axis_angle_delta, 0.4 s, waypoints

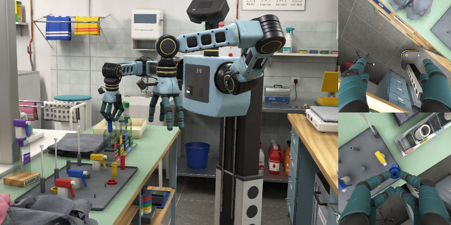R 352 -344 247, -6 -14 -99, -92 -38 11, 14, tips 19 -15 130, 19 16 130, -19 8 128, -19 -7 128. L 429 368 362, 0 0 -100, 0 -100 0, 112, tips 19 66 131, 19 -66 131, -19 -66 131, -19 66 131. Base. Camera 979 1504 599, -44 -88 -16, -90 44 2

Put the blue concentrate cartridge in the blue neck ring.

right position: -7.7 -15.5 2.5; rotation: -0.28 0.02 -0.96 21.0; gripper: 0.0; thumb: 0.0 0.6 -0.2; index: 0.0 -0.9 -0.4; middle: 0.0 -0.1 0.0; ring: 0.0 0.0 0.0
left position: 0.0 0.0 0.0
base: 0.0 0.0 0.0
